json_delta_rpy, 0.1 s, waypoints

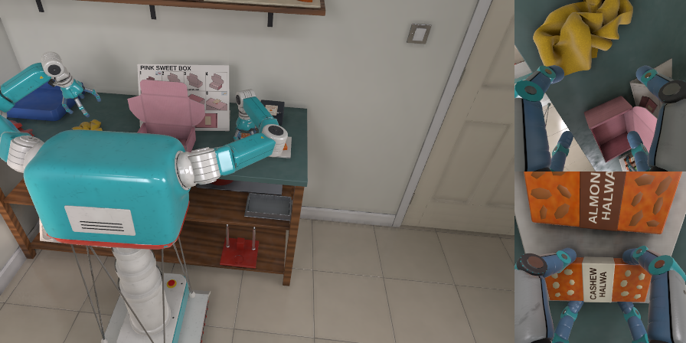R 543 -369 23, 0 0 -100, -71 71 0, 69, tips 0 -43 123, 41 0 123, 0 39 123, -37 0 122. L 452 279 214, 31 -16 -94, 85 48 21, 104, tips 0 58 123, 59 0 123, 0 -59 123, -59 0 123. Base. Camera -837 -475 983, 77 3 -63, 6 -100 3

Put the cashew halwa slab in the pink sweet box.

{"right": {"position": {"x": 0.0, "y": 0.0, "z": 2.0}, "grip": 0.43, "thumb": {"thumb_x": 0.0, "thumb_y": 29.5, "thumb_z": -8.7}, "index": {"index_x": -40.9, "index_y": 0.0, "index_z": -17.5}, "middle": {"middle_x": 0.0, "middle_y": -39.8, "middle_z": -17.4}, "ring": {"ring_x": 36.9, "ring_y": 0.0, "ring_z": -16.5}}, "left": {"position": {"x": 0.2, "y": -0.5, "z": 0.9}, "rotation": {"roll": 0.4, "pitch": 0.0, "yaw": 0.2}, "thumb": {"thumb_x": 0.0, "thumb_y": 0.2, "thumb_z": 0.0}, "index": {"index_x": 0.4, "index_y": 0.0, "index_z": 0.4}, "middle": {"middle_x": 0.0, "middle_y": -0.5, "middle_z": 0.4}, "ring": {"ring_x": -0.4, "ring_y": 0.0, "ring_z": 0.4}}}
